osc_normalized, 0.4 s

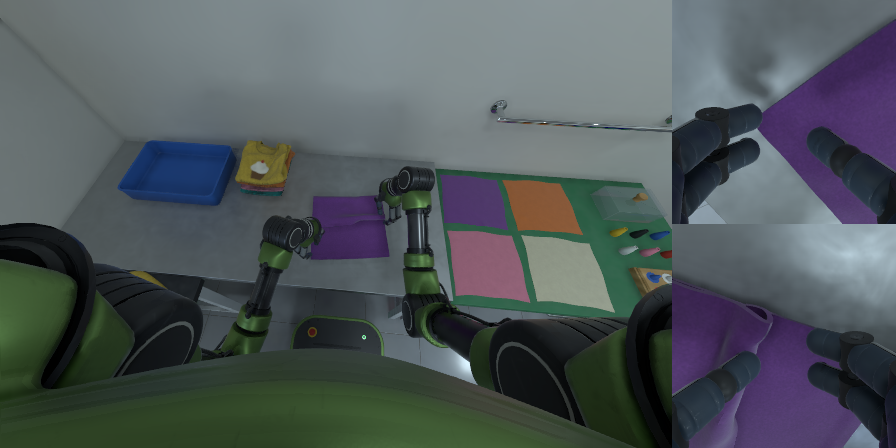R 528 -131 57, -17 0 -99, -81 -57 14, 28, tips 0 -23 145, 12 22 147, -12 21 147. L 385 113 57, 0 0 -100, 82 -57 0, 27, tips 0 23 145, 12 -21 147, -12 -22 147. Base. Head 5 62. Camera 97 6 784, 47 4 -88, 9 -100 0

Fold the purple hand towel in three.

[-0.259, 0.007, 0.050, -0.005, -0.104, 0.021, 0.56, 0.000, 0.000, 0.000, 0.000, 0.000, 0.000, 0.000, 0.000, 0.000, 0.003, -0.033, -0.012, 0.000, 0.001, 0.007, 0.57, 0.000, 0.000, 0.000, 0.000, 0.000, 0.000, 0.000, 0.000, 0.000, 0.000, 0.000, 0.000, 0.000, 0.000]
